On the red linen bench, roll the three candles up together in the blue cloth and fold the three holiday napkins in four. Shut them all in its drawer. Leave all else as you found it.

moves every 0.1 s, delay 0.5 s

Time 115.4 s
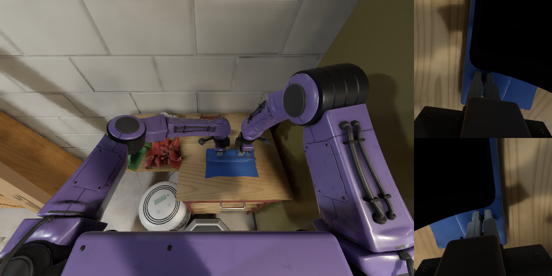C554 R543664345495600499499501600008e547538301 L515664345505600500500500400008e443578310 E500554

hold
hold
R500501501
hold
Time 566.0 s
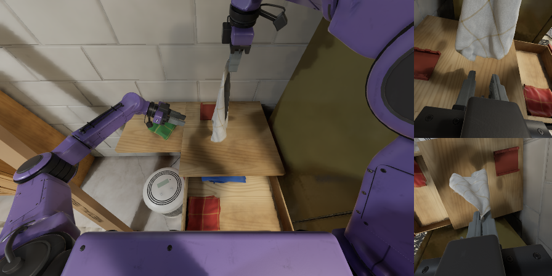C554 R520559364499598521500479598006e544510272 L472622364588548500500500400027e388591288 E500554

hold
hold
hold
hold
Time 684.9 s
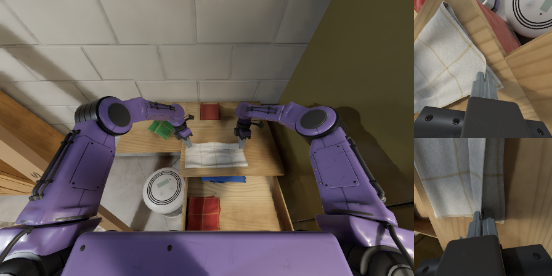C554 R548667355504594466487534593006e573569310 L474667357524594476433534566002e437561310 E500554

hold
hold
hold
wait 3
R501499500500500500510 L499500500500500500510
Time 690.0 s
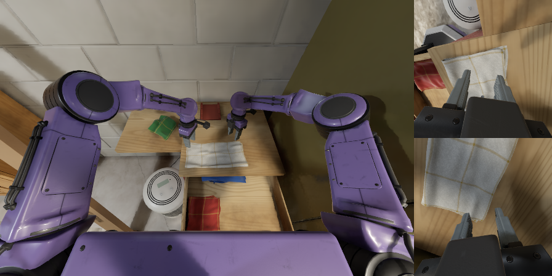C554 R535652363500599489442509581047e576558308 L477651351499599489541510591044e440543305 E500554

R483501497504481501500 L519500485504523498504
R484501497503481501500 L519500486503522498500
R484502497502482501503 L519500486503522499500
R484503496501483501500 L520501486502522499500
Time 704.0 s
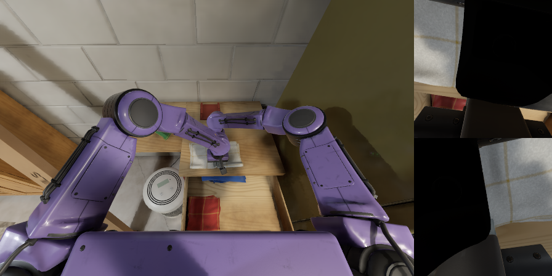C554 R509669358500600501400500497003e564570311 L511669330500600506600500503008e460551304 E500554

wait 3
R500505500 L500503500
hold
hold
R500501500 L499500500499499500500
R500497500 L499496500e493500503
R500492501499499500500 L499491500e489497503
R500486501 L500486500499500500500e488496503
R500482500499500500500 L500483500499500500495e489493501
R500480499499500499500 L500480500
R501479500 L500479500
R500478500499500500500 L500478500
R500475500 L499475500
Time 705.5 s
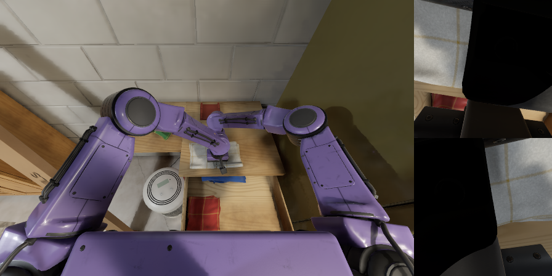C554 R509668357500600500400500496003e564570310 L510668330500600505600500504005e459550304 E500554

R500472499499501500500 L499472499500501500500
R501467498500502500500 L499467499500502500500
R502463498500503500500 L498464498500503500500
R502460498500504500500 L498461498500504500500
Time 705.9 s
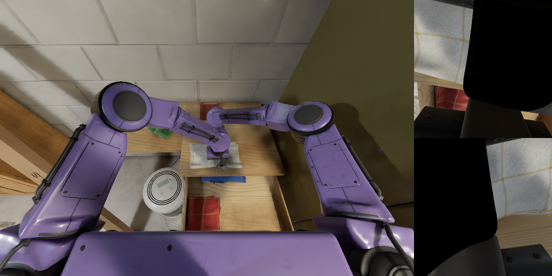C554 R509662357501600499400500496003e565566310 L510661330500600505600500504003e455547304 E500554

R502460498499505500500e508479494 L498460497499505500500
R502462497499505500500e507481494 L497462498499505501500
R502465498499505500500e507483494 L497465498499505501500
R501470498 L498471498500504500500
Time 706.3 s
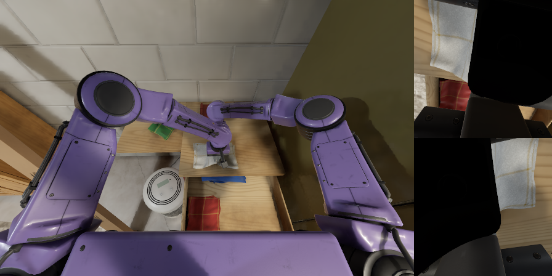C554 R509653357500600498400500497003e567560309 L510652330500600505600500503003e453541302 E500554

R501477498500503499500 L499477498500503500500
R501486499 L499486499500502500500
hold
L500498500
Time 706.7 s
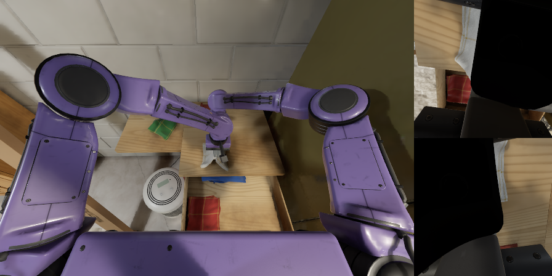C554 R510639356500600498400500502003e570552307 L509639329501600505600499498003e448533299 E500554

hold
R500500500
hold
hold
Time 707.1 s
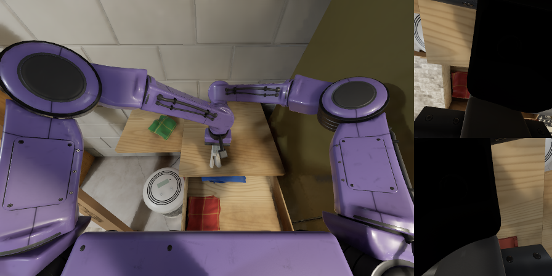C554 R511630356500600498400500506003e571547306 L509630329501600505600500494003e445529296 E500554

hold
hold
hold
hold
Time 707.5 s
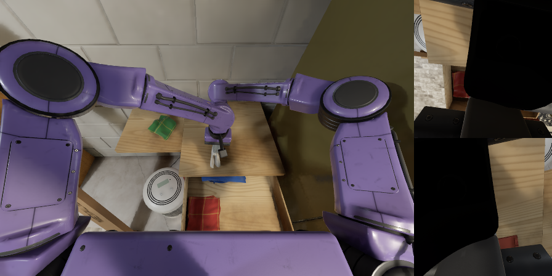C554 R511630356501600498400501506003e571547305 L509630328501600504600500493003e444529296 E500554

hold
hold
hold
hold
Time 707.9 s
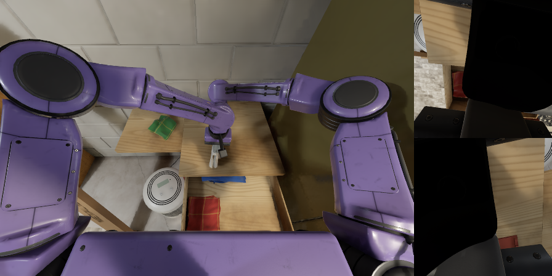C554 R511630356501600498400501506003e571547306 L509630329501600504600500493003e444529296 E500554

hold
B499500499
B492500496
B479500491
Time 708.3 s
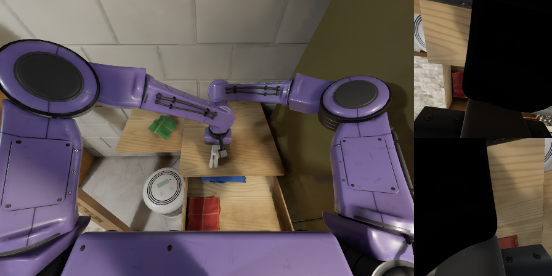C554 R511630356501600498400501506003e571547306 L509630329501600504600500493003e444529296 E500554

B465500484
B453501479
R502495489 B444501474
B439501473
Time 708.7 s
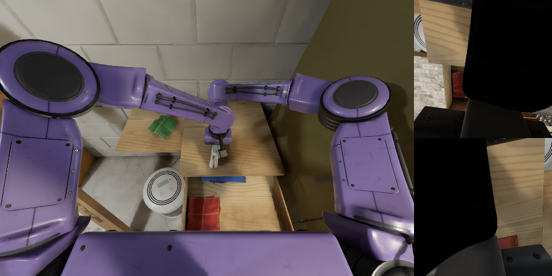C554 R511630356501600498400501506003e571547305 L509630328501600504600500493003e444529296 E500554

B440501473
B445501475
B453501476
B467501484
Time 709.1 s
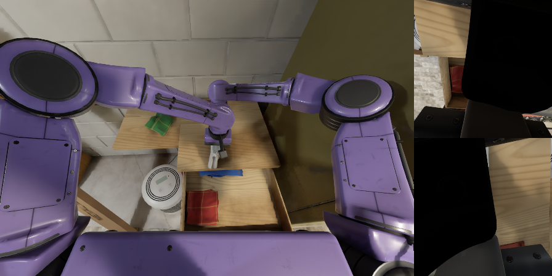C555 R511631353501600497400501506003e572546299 L509630325501600503600499494003e445528290 E500554

B482500492
R500501502
R502499499
hold
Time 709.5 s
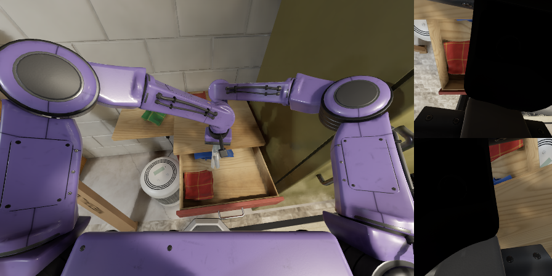C553 R511628358501600500400501506003e572548312 L509628331501600506600500493003e446530303 E500554

hold
hold
hold
hold
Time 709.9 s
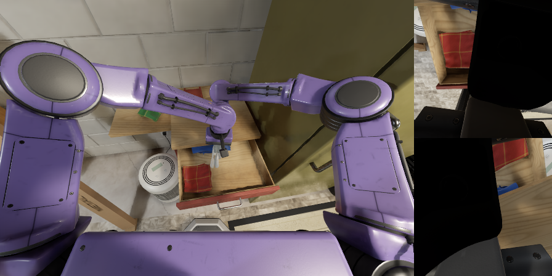C554 R513630356501600499400501506003e577547306 L511629329501600505600499494003e450530297 E500554

hold
hold
hold
hold
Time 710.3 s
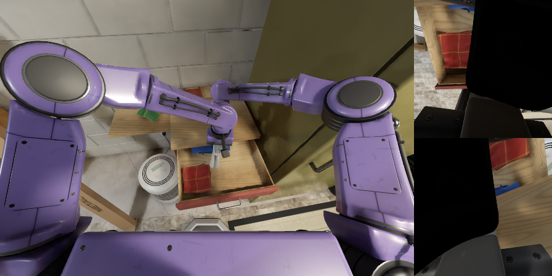C554 R513630356500600498400500506003e574547305 L511630328500600504600500494003e448530296 E500554

hold
hold
hold
hold
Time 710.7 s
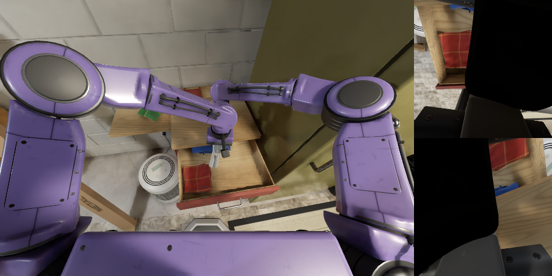C554 R514630356501600498400501506003e576547305 L512630328501600505600499494003e450530296 E500554

hold
hold
hold
hold
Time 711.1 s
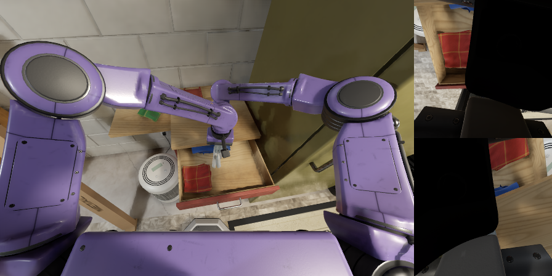C554 R513630356501600498400501506003e576547305 L511630328501600505600500494003e449530296 E500554

hold
hold
hold
hold
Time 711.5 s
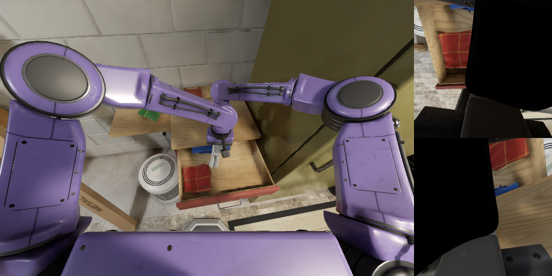C554 R513630356501600498400501506003e576547305 L511630328501600504600500494003e449530296 E500554

hold
R503501501500503500500 L501501502500503500500
R505502502500506501500 L500502504500506501500
R507503504500510501500 L499503506501510501500
